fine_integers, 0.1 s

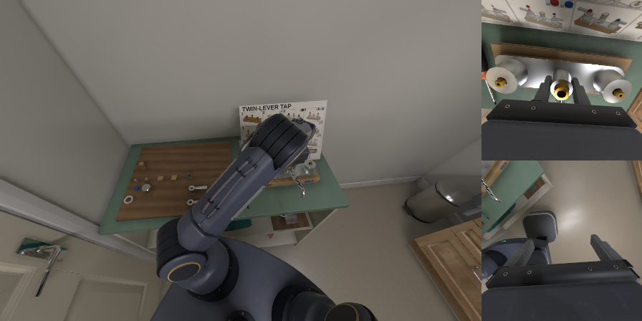R 331 -351 1286, 0 0 -100, 0 -100 0, 110. L 558 31 945, 0 1 -100, 54 -84 0, 38. Base. Head 25 52. Camera 41 31 1584, 56 27 -78, 43 -90 0
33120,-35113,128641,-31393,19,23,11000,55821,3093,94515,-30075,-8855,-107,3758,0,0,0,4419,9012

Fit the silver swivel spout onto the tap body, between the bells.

33122,-35131,128635,-31401,20,9,11000,55788,3061,94443,-30063,-8852,-97,4958,5,-5,-4,4417,9012
